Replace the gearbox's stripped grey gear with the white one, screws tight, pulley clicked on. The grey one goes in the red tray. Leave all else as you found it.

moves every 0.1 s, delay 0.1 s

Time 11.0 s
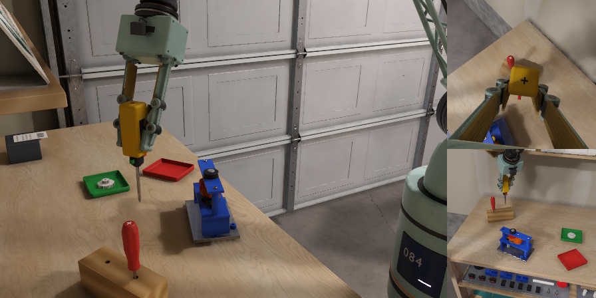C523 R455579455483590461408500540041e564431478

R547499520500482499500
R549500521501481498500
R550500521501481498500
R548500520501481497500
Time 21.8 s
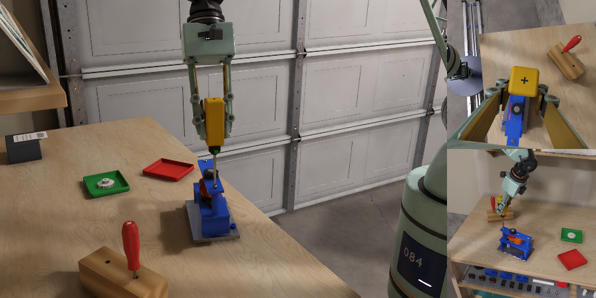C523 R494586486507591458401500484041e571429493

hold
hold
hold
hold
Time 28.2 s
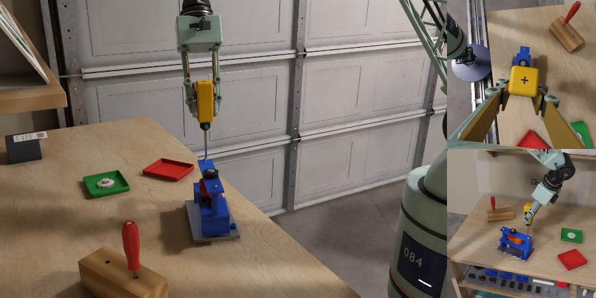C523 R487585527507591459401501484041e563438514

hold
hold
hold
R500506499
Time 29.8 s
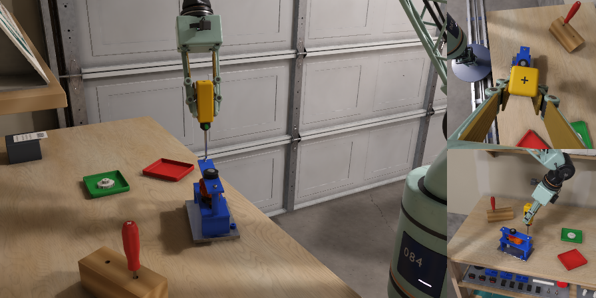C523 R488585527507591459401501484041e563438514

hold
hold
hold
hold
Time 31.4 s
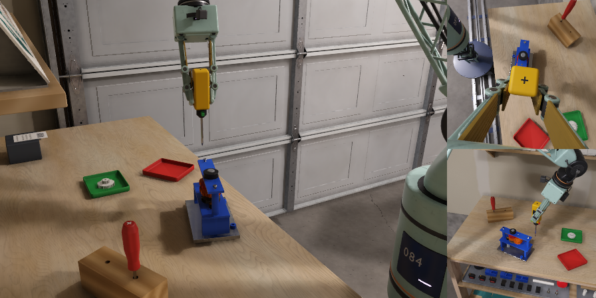C523 R485579538507591459401500484041e562441520

R500551503
R501553500
R500549499
R501537495
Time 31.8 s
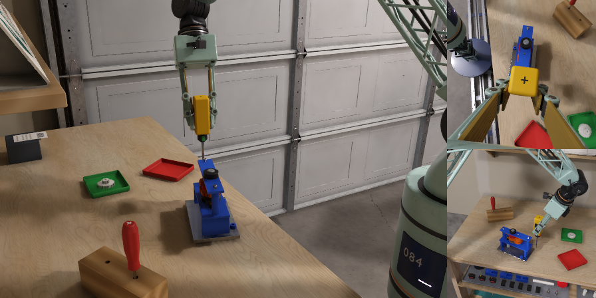C523 R485602542509590457401502484041e553450527

R501522492
R503509489
R503502489
R502499493
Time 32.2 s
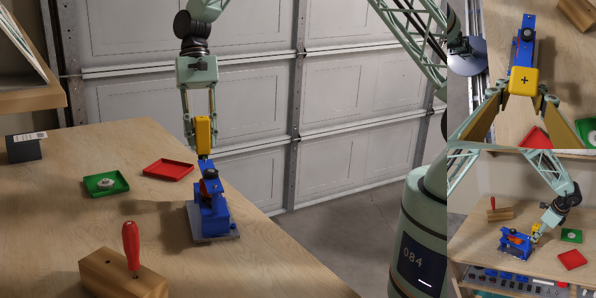C523 R485614539508591458401501484041e549454529

hold
R500499500499500500500
hold
R500499501
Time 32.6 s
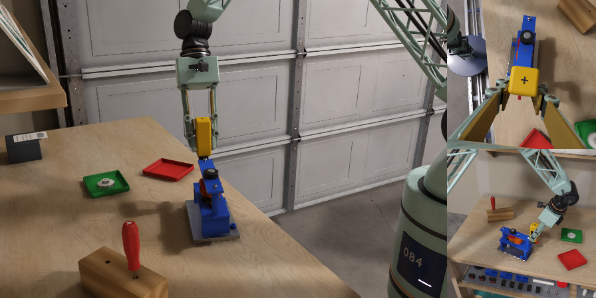C523 R486614537508591459401501484041e549453527

R499497506
R498492511
R498478509
R499464504
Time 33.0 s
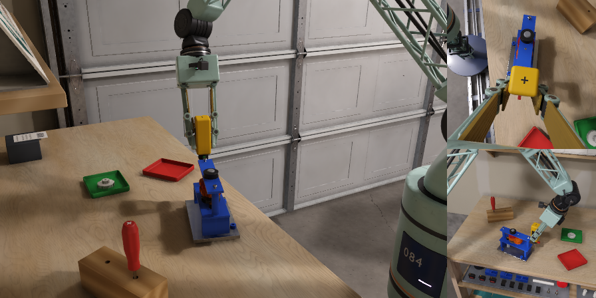C523 R485612539507591459401501484041e550453528

R500453500
R500449499
R500449499
R499453497499500499500
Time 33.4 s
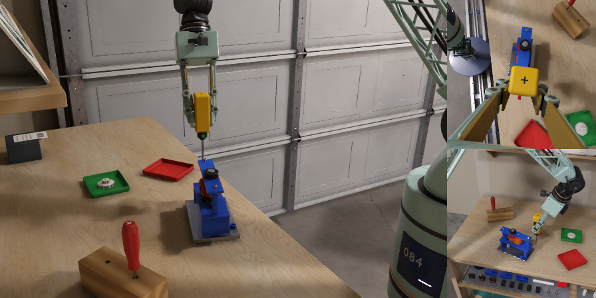C523 R485594540506591459401500484041e558445523

R496466490498502499500
R492480481499504499500
R486492469499506499500
R482497457499508500500
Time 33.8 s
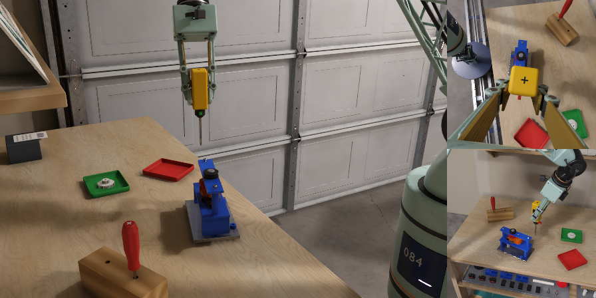C523 R483578536506591459401501488041e563439517

R480499452499509501500
R480499452499509501500
R479499452499510501500
R479499451499510501500
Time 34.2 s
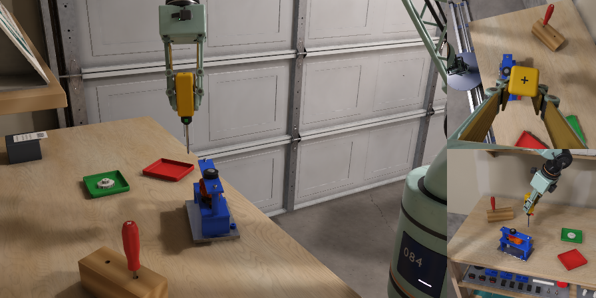C523 R474578517502591459400502500041e562437508

R480499451499510501500
R480499451499510502500
R479498452499509502500
R480498452499510502500
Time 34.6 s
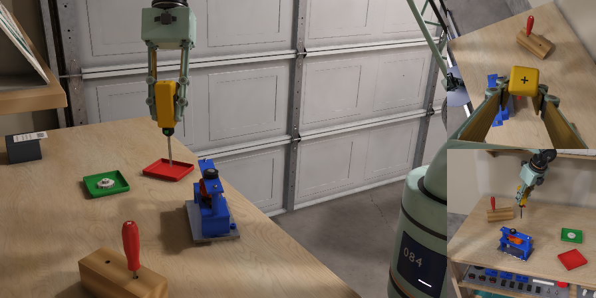C523 R465578495496591459401502515041e561435497

R479499452498510501500
R480499451498510501500
R479499452499510502500
R480499452499510502500
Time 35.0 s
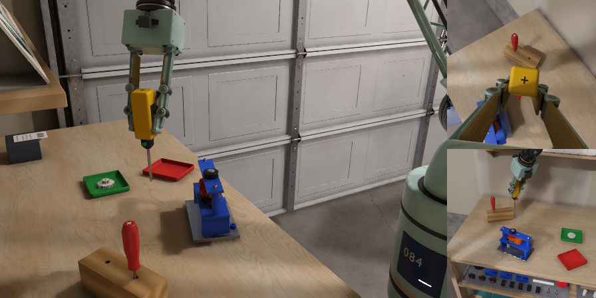C523 R455578474490591460404502529041e559435487

R482500456499510502500
R483504462499510501500
R485511465499509501500
R485520467499509502500
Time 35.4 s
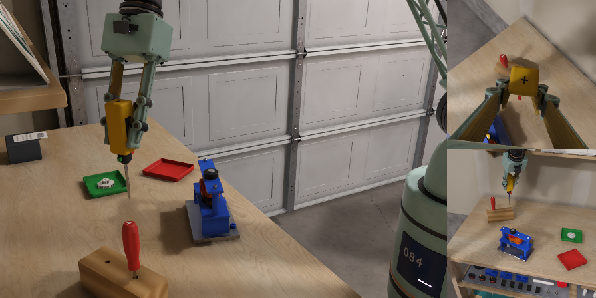C523 R447579455484591463410502543041e557435478

R486530468499510502500
R488535472499511502500
R491531479499510501500
R494522487500508501500
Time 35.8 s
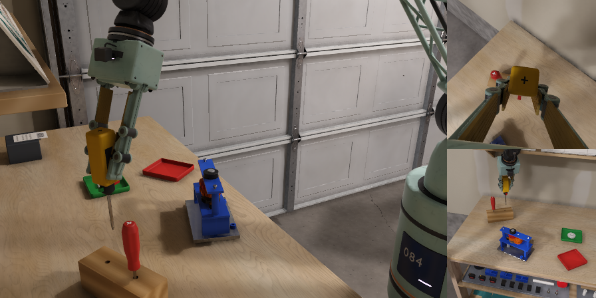C523 R440591441478591465417502555041e550439471

R498517493500504501500
R499517496
R499509499
hold
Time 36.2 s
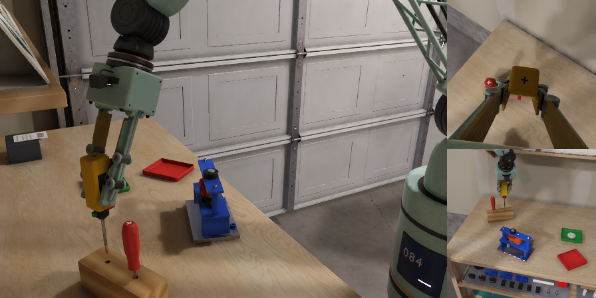C523 R439600437475591466421501561041e545442468

hold
R499504501
R499510502
R499513502
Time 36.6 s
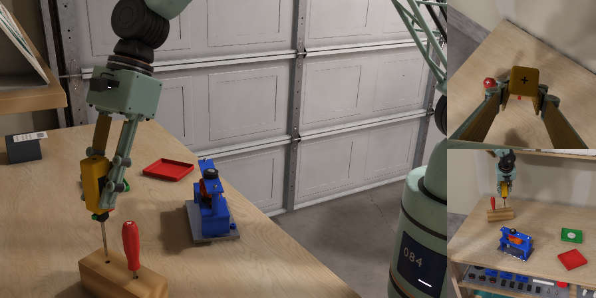C523 R438601437475591466421501561041e544443468

R500513501
R500516500
R500522500
R500526500
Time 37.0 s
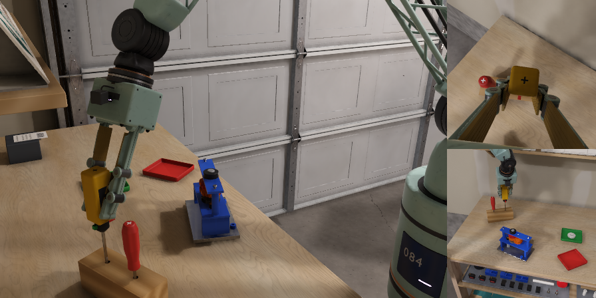C523 R438607438475591466421501561041e540446468

R501527500
R501521500
R500513500500501501523
hold
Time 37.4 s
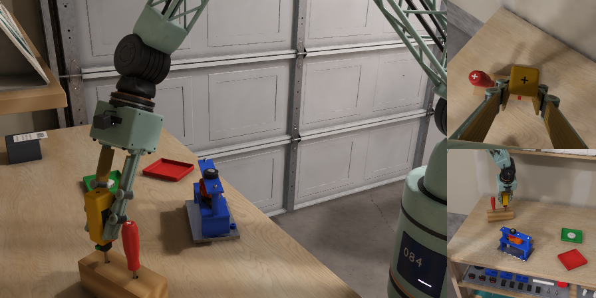C523 R438620437475591466421501561041e534452468

R500501500
hold
hold
hold
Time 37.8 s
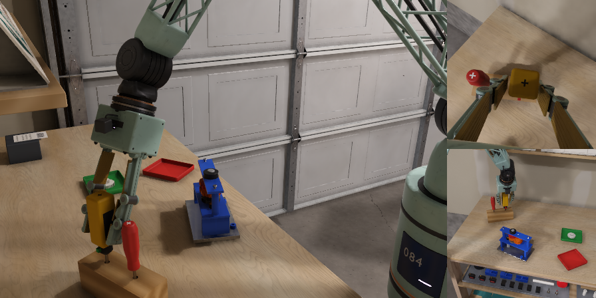C523 R438621437474591466421500561064e533452468

R503491504
R505481508
R509466513
R512457516
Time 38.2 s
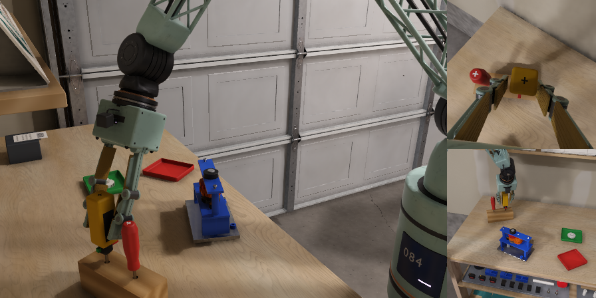C523 R439619438474591466421501561064e536449469

R516454520500499499500
R516458523500499499494
R514473520501498498500
R513487516502496498500
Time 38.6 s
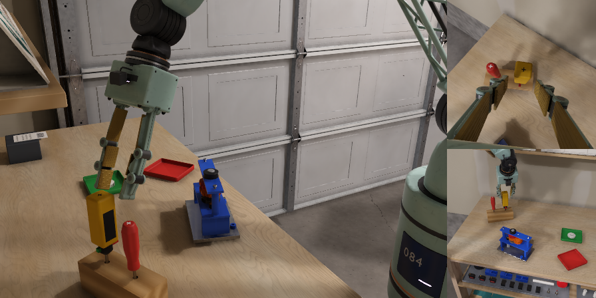C523 R445598447473590466421500561063e551439473

R514498518505492498500
R519502524507488498500
R526505531508485497500
R530510537509483497500
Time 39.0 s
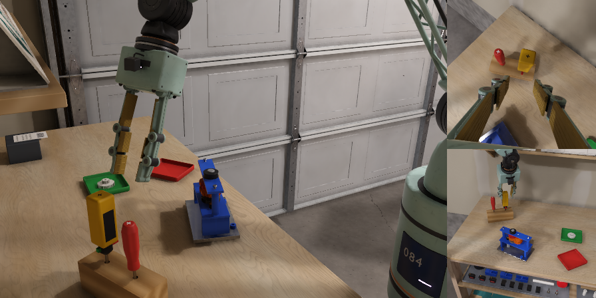C523 R452595456478593469415497552058e556436476

R531512540510483497500
R532512540511483497500
R532513539511483496500
R532513539511484496500
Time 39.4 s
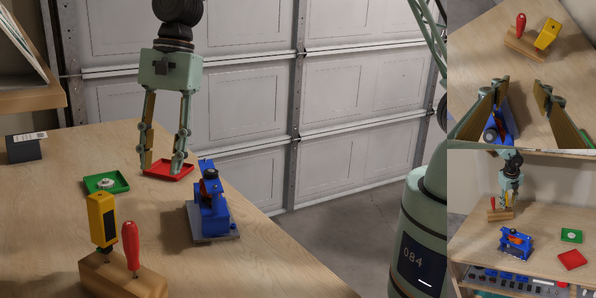C523 R466600472488596477404495528058e559434481

R532513539511483497500
R532511539511483497500
R531511539511484496500
R530511537511484497500
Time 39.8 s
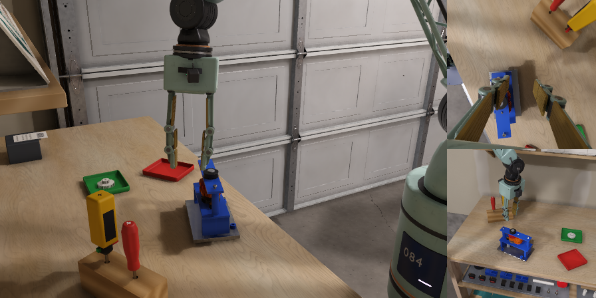C523 R479604486494599486400495506058e562433484

R523509529510488497500
R516506519507492497500
R507504510505496498500
hold
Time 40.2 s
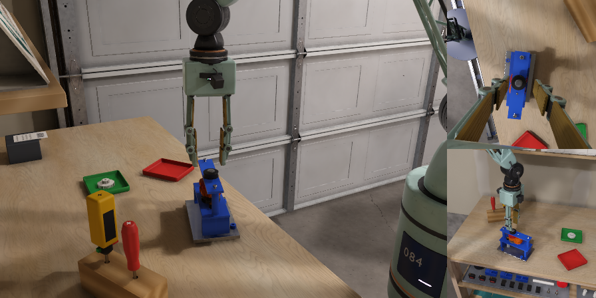C523 R491609501499600497401498484058e564432487

hold
hold
R500506500
R500513499500501500500
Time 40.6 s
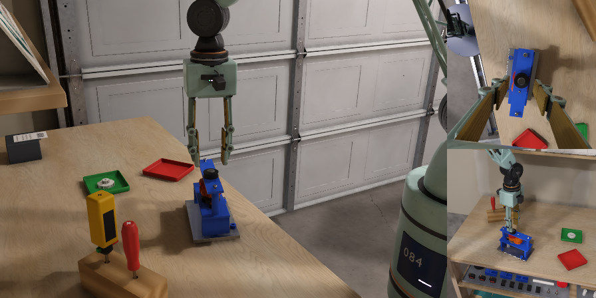C523 R492609502500600500401500483058e564432486

R499521499
R500524500
R500521500
R500514500
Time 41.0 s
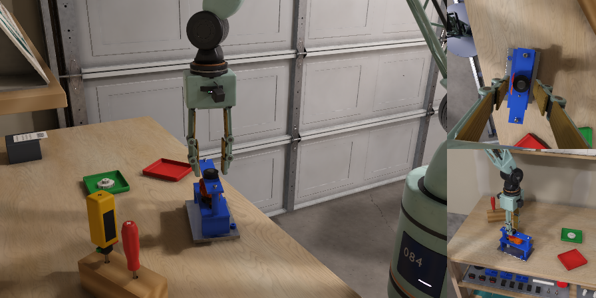C523 R491617501500600500401500484058e557436487

R500506500
R500502500
hold
R500499500500500500469
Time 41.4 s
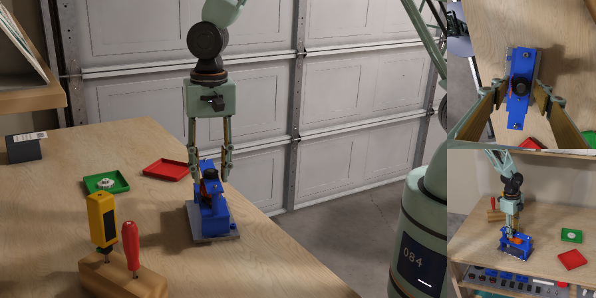C523 R491621501500600500401500484058e555438488

R500500500
hold
hold
hold
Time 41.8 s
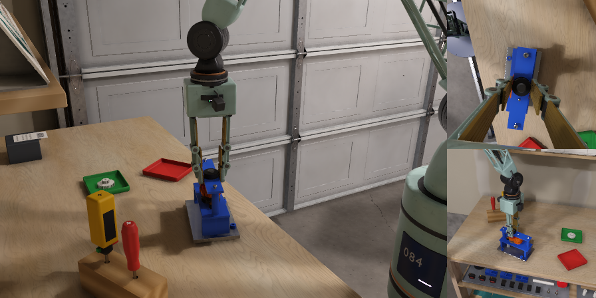C523 R491621501500600500401500484039e555437488

hold
hold
hold
R500493500
R499484500
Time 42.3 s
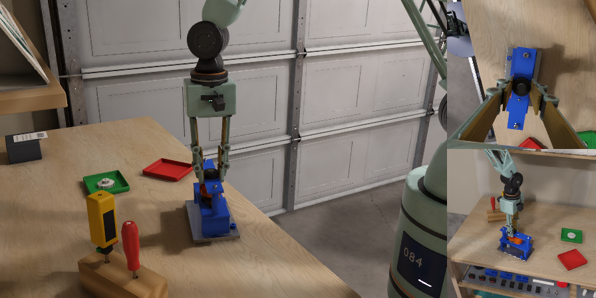C523 R491621501500600500401500484038e555437488

R498474499
R493470498
R479476496
R463488493
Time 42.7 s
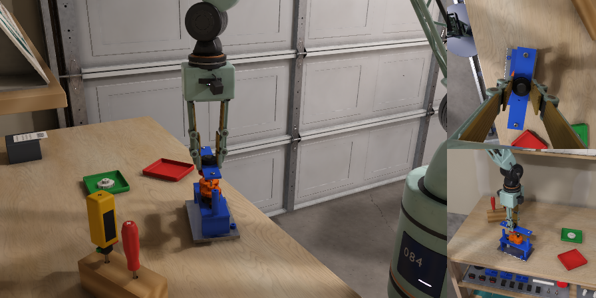C523 R490611501499600500401499484038e562433486

R452498491
R447501490
R445501489
R445503489
